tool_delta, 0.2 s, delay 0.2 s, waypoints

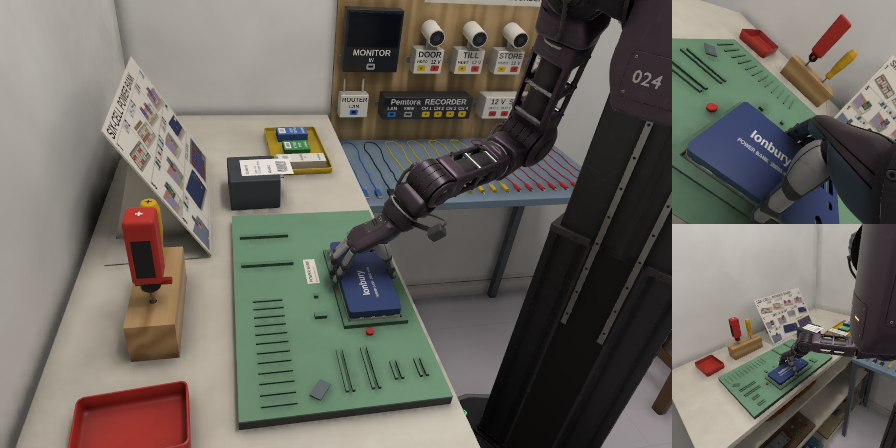R 86 559 686, -1 100 -2, -98 -1 -17, 81, tips 12 -13 102, 18 90 104, 3 88 105, -11 88 102, -24 84 88. Base. Camera 603, 4 55 83, 100 -7 0

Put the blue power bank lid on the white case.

R500499503500501500493t501505502i500497501m500499500r500499500l500500500 B500500500
